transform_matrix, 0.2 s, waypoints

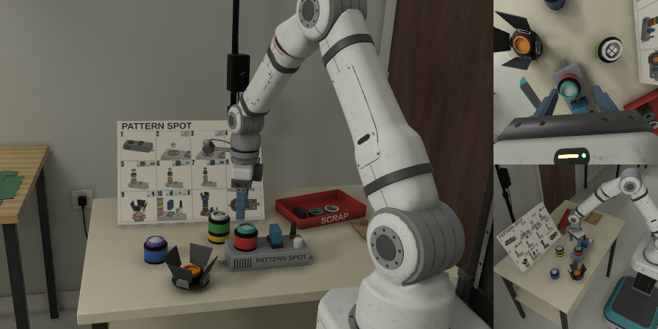R 216 -491 141, 1 0 -100, -31 -95 0, 69. Base. Camera 478 619 666, -22 -91 -34, -97 22 4
matrix: 0.950 -0.313 0.006 0.216 -0.313 -0.950 -0.004 -0.491 0.007 0.002 -1.000 0.141; gripper: 0.069
base: 0.000 0.000 0.000

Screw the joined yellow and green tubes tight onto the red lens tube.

matrix: 0.982 0.187 0.001 0.223 0.187 -0.982 -0.007 -0.513 0.000 0.007 -1.000 0.147
